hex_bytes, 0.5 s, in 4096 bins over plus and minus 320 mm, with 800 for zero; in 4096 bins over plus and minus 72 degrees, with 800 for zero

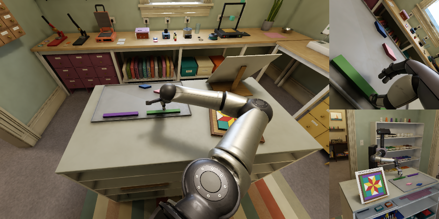R -7 495 486, 0 100 0, -9 0 100, 32, tips 12 17 104, 20 61 105, 5 61 105, -9 34 55. Base. Head -50 47. Camera 556, 0 73 68, 100 0 0

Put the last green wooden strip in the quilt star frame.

8008008A08008008009D380080A8008007F68008007F6800800800800800800800800800
